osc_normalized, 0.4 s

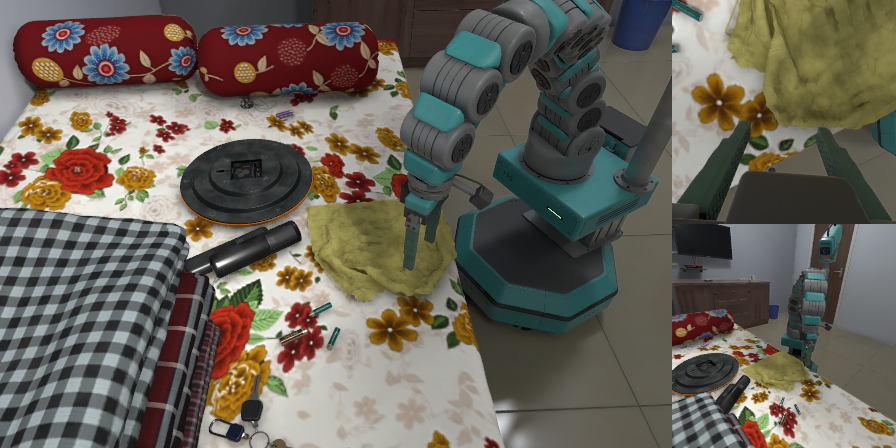R 617 181 112, 0 0 -100, -90 -44 0, 64. Camera 1035 641 771, -35 -62 -70, -87 49 -1

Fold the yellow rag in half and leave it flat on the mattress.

[0.011, 0.004, -0.099, -0.006, 0.002, -0.443, -0.35]
